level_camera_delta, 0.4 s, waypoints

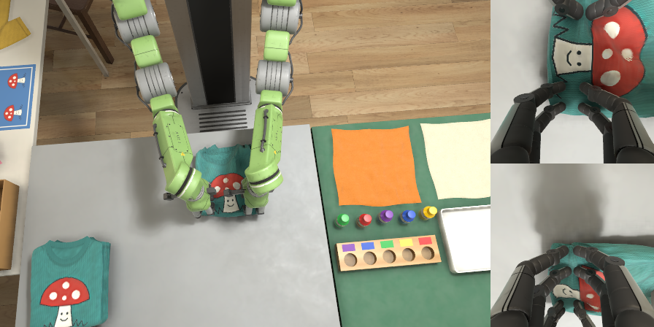R -117 1156 262, 12 99 2, -12 0 99, 6, tips 19 -12 145, 18 9 145, -18 9 145, -18 -9 145. L 19 1155 267, -12 99 -2, -13 0 99, 20, tips 19 18 146, 18 -18 146, -18 -18 147, -18 18 146. Base. Camera 1179, 0 95 32, 100 0 0

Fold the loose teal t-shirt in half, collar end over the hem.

R500488500500500500513t500493501i500509501m500509501r500491501 L500491500500500500514t500508500i500494500m500491500r500511501 B500500500
